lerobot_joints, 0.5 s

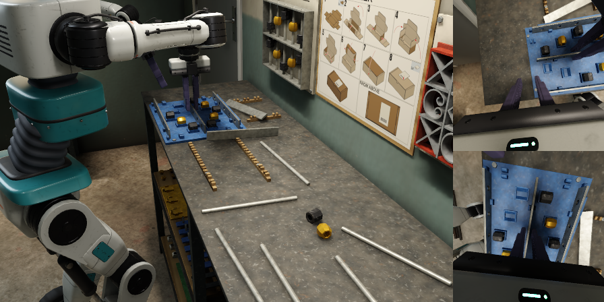R joints 88 8 -99 75 -89 81 2, 489 2 36, -1 0 -100, 91 -42 0, 17. L joints 99 52 -107 116 -104 62 43, 493 181 83, 34 -15 -93, -42 -91 0, 36. Torso joints 330. Base. Camera -365 -1151 552, 59 68 -43, 75 -67 -2
{"right_j1.pos": 88.4, "right_j2.pos": 7.9, "right_j3.pos": -98.8, "right_j4.pos": 75.4, "right_j5.pos": -89.0, "right_j6.pos": 81.0, "right_j7.pos": 2.4, "right_grip.pos": 13, "left_j1.pos": 99.0, "left_j2.pos": 52.1, "left_j3.pos": -106.7, "left_j4.pos": 115.9, "left_j5.pos": -104.2, "left_j6.pos": 62.4, "left_j7.pos": 43.0, "left_grip.pos": 28, "t1.pos": 329.5, "forward.pos": 0.0, "left.pos": 0.0, "turn_left.pos": 0.0}

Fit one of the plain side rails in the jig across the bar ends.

{"right_j1.pos": 92.0, "right_j2.pos": 9.6, "right_j3.pos": -97.8, "right_j4.pos": 76.6, "right_j5.pos": -88.9, "right_j6.pos": 83.4, "right_j7.pos": -0.2, "right_grip.pos": 32, "left_j1.pos": 99.0, "left_j2.pos": 52.0, "left_j3.pos": -106.7, "left_j4.pos": 115.8, "left_j5.pos": -104.2, "left_j6.pos": 62.4, "left_j7.pos": 43.0, "left_grip.pos": 28, "t1.pos": 329.5, "forward.pos": 0.0, "left.pos": 0.0, "turn_left.pos": 0.0}
